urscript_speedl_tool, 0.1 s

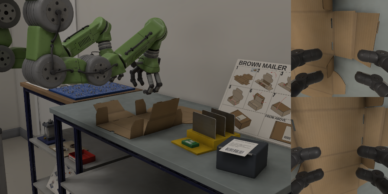R -12 305 1409, -20 95 24, -61 -31 73, 47, tips 18 -32 130, 18 32 131, -18 32 131, -18 -32 131. L -150 305 1574, 20 95 -24, -61 31 73, 46, tips 18 31 131, 18 -31 131, -18 -31 131, -18 31 131. Base. Camera 462, 0 23 97, 100 1 0

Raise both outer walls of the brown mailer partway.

speedl(in_tool([-0.003, -0.013, 0.015, 0.22, 0.02, -0.04]), a=5) # right
rq_move(159) # right
set_thumb([0.000, 0.000, 0.000]) # right
set_index([0.000, 0.000, 0.000]) # right
set_middle([0.000, 0.000, 0.000]) # right
set_ring([0.000, 0.000, 0.000]) # right
speedl(in_tool([-0.073, -0.036, 0.051, -0.13, -0.01, -0.04]), a=5) # left
rq_move(161) # left
set_thumb([0.000, 0.000, 0.000]) # left
set_index([0.000, 0.000, 0.000]) # left
set_middle([0.000, 0.000, 0.000]) # left
set_ring([0.000, 0.000, 0.000]) # left
set_base([0.000, 0.000, 0.00])
